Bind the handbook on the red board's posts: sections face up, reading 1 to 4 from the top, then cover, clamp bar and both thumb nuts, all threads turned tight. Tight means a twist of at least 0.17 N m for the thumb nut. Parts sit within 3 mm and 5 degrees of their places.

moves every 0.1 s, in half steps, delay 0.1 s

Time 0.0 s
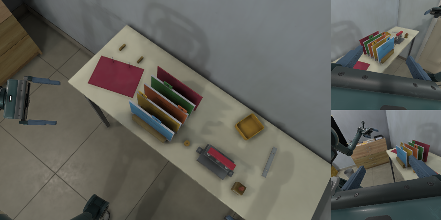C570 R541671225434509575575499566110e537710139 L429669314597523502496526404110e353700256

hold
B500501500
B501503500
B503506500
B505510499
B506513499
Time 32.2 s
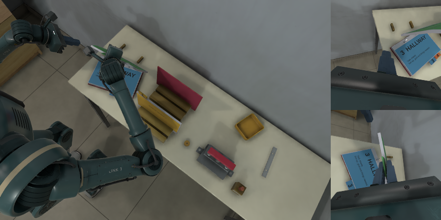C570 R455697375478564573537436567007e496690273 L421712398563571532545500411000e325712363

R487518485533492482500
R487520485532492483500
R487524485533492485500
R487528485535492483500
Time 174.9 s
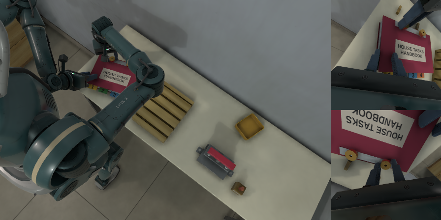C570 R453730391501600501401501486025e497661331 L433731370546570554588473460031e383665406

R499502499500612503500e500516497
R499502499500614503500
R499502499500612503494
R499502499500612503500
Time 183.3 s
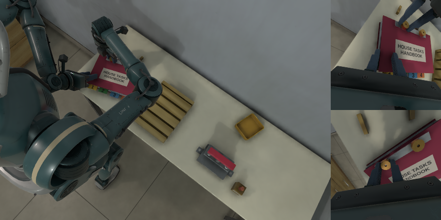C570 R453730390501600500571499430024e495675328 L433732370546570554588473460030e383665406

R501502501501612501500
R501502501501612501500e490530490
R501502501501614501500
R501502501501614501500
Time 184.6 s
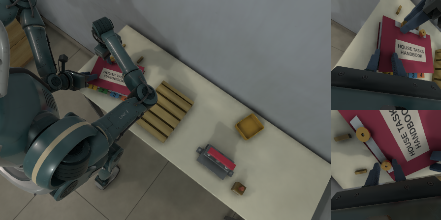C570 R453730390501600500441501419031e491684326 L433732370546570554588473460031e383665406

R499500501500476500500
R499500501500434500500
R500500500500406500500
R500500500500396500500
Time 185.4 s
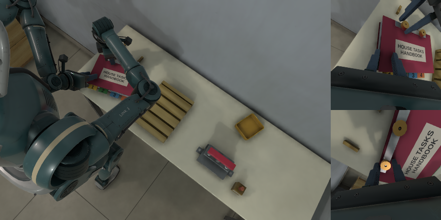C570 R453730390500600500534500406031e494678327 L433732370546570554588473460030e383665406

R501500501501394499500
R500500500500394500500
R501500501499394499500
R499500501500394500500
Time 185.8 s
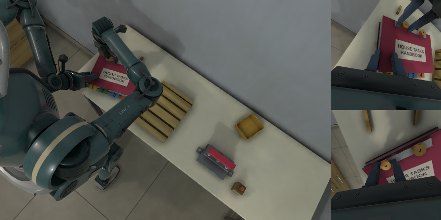C570 R453730390500600500590500456031e496674328 L433732370546570554588473460030e383665406

R499500501500394500500
R500500500500392500500
R501500501501392499500
R500500500501394499500
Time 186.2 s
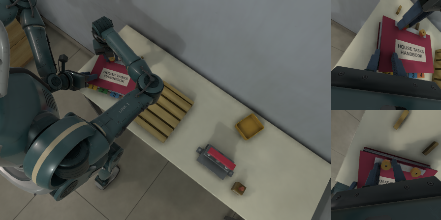C570 R453730391500600500595500531031e496670329 L433732370546570554588473460030e383665406

R500500500500394500500
R500500500499394499500
R501500501499394499500
R500500500500392500500
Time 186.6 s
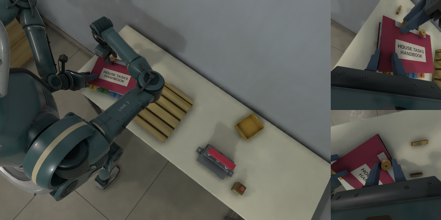C570 R453730390501600500547499589031e497667330 L433732370546570554588473460030e383665406

R500500500500394500500
R500500500500394500500
R500500503500416500500
R501500501500458500500
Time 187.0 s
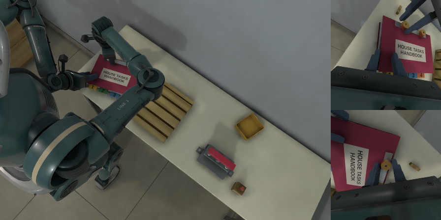C570 R453730390500600500471500596031e497665330 L433732370546570554588473460030e383665406

hold
hold
R500502500
hold
hold
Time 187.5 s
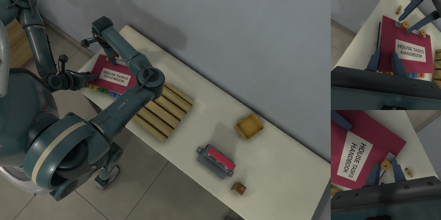C570 R453730390500600500454500589031e497664330 L433732370546570554588473460030e383665406

R500502500
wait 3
R500500500500542500484
R500502500500586500500
R501502501500606500500
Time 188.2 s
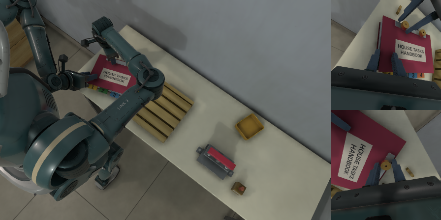C570 R453730390500600500464500593026e497664330 L433732370546570554588473460030e383665406

R501502501500608500500
R501502501500608500500e497520494
R500502500500604503500
R500502500501580501500
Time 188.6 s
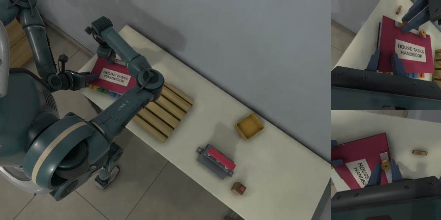C570 R453730391501600500538500592023e497667330 L433732370546570554588473460030e383665406

R500502500500554500500
R500502500499540501500
R500502500499538501500
R500502500500538500500
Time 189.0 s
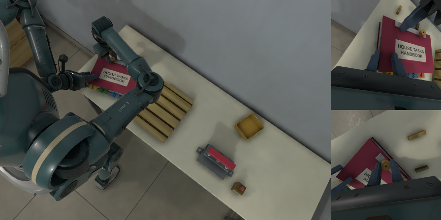C570 R453730391501600500574499567023e496669329 L433732370546570554588473460030e383664406

R500502500500538500500
R500502500499538501500
R500502500500538503500
R500502500501538501500
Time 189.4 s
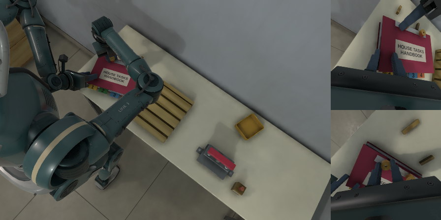C570 R453730391501600500589499545023e496670329 L433732370546570554588473460030e383664406

R500502500500538500500
R500502500499538501500
R500502500499538501500
R500502500500538500500
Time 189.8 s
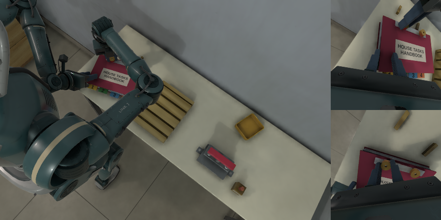C570 R453730391501600500598499521023e496671329 L433732370546570554588473460030e383664406

R500502500500538500500
R500502500500538500500
R499502499501538501500
R499502499500538503500
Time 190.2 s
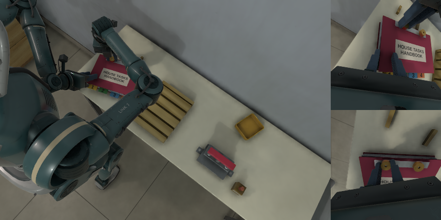C570 R453730391501600500600499495023e496672329 L433732370546570554588473460030e383664406

R499502499499536501500
R499502499499534501500
R500500500500498500500 L500500500500500500500
hold
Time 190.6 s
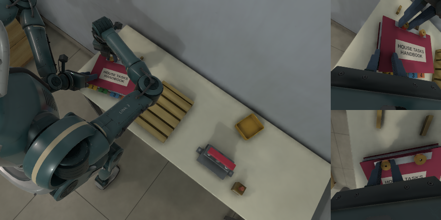C570 R453730391500600500596500471023e496673328 L433732370546570554588473460031e383664406

hold
hold
hold
R500500500500508500500
R500500500500514500500
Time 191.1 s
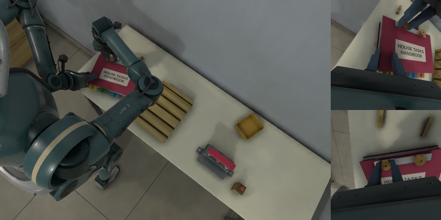C570 R453730391500600500597500477023e496673328 L433731370546570554588472460030e383665406

R500500500500514500500
hold
hold
R499500501500502500511
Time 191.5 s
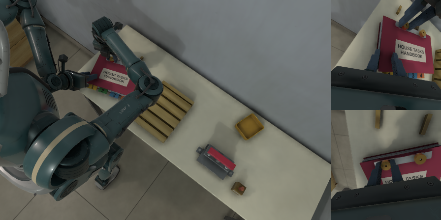C570 R453730391501600500596499471023e496673328 L433731370546570554588473460030e383665406

hold
hold
hold
hold
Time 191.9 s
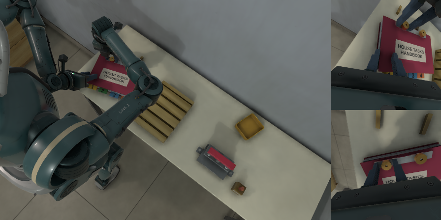C570 R453730391501600500596499471034e495673328 L433731370546570554588473460030e383665406

hold
hold
hold
R501500499
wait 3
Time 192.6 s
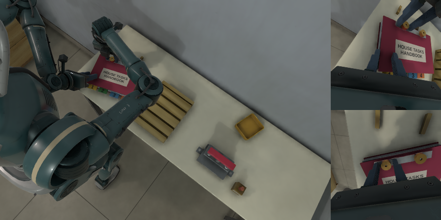C570 R453730391501600500596499470034e496673328 L433731370546570554588473460030e383665406

R501482501500500500526 L499486504
R504462498 L498468511
R515444487 L492456529500502500500
R529436472 L486456544500504500500e447438527
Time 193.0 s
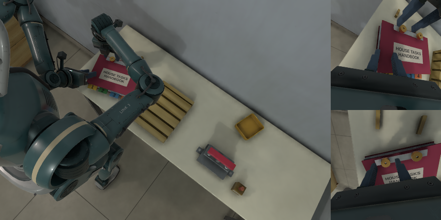C570 R453725390501600500596500471050e496671329 L433727372546570554588473460030e382662407

R545434460 L482462560500506500500e426434526
R556442449 L480470569500508500500e410434523
R559448446 L478476570500508500500e396452517
R554454452e529486472 L479478566500508500500e393472506
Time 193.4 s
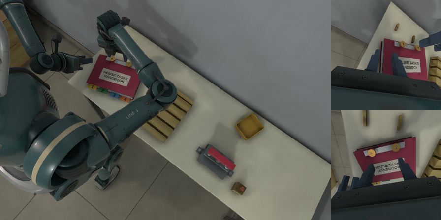C570 R464712381501600501596500470060e506666322 L429720385549570551586472456030e367649413

R540464463e533486462 L483484553e412484503
R525480477 L488490536500504500500e440494496
R514488488 L494494519e467498497
Le487502499
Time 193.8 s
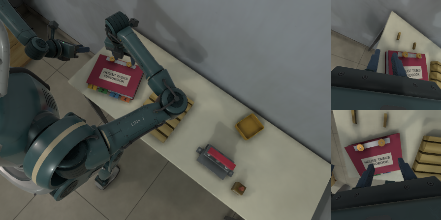C570 R471705374501600501595500470060e513663313 L426717395551570549584472453030e349645413

hold
hold
hold
hold
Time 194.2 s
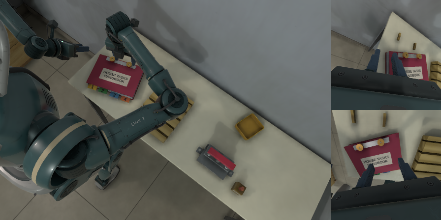C570 R471705374501600500596500470060e514662313 L426717395551570549584472453030e347645413

hold
hold
hold
hold
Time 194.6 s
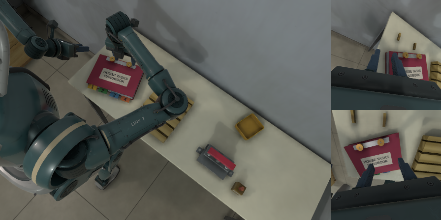C570 R471705374501600500596499470060e513662313 L426717395551570549584472453030e347645413

hold
hold
hold
hold
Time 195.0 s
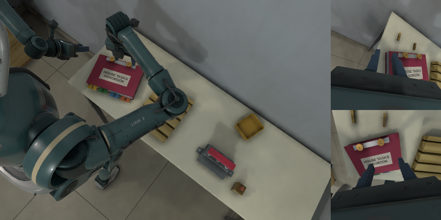C570 R471705374501600500596499470060e513662313 L426717395551570549584472453030e347645413

done
